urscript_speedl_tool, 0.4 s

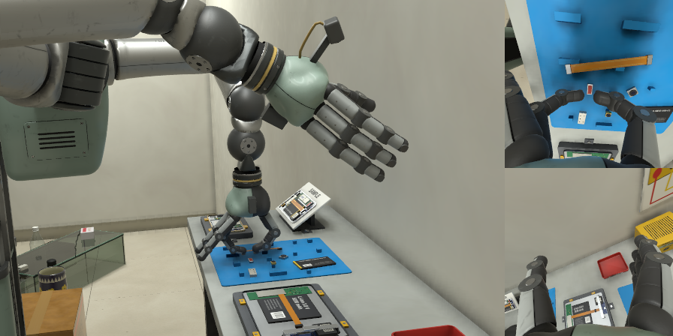R 149 110 767, 85 50 15, -2 33 -95, 126, tips 0 -75 145, 23 74 147, 0 74 147, -23 74 147. L -22 428 1212, -1 100 0, 98 1 19, 12, tips 0 15 129, 23 -103 129, 0 -14 131, -23 -102 129. Base. Camera 1298, -1 20 98, 100 4 0

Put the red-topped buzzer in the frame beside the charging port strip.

speedl(in_tool([0.000, 0.000, 0.000, 0.00, 0.00, 0.00]), a=5) # right
rq_move(0) # right
set_thumb([0.000, 0.000, 0.000]) # right
set_index([0.000, 0.000, 0.000]) # right
set_middle([0.000, 0.000, 0.000]) # right
set_ring([0.000, 0.000, 0.000]) # right
speedl(in_tool([-0.001, 0.001, 0.025, 0.00, 0.00, 0.00]), a=5) # left
rq_move(230) # left
set_thumb([0.000, 0.000, 0.000]) # left
set_index([0.000, 0.000, 0.000]) # left
set_middle([0.000, 0.000, 0.000]) # left
set_ring([0.000, 0.000, 0.000]) # left
set_base([0.000, 0.000, 0.000])
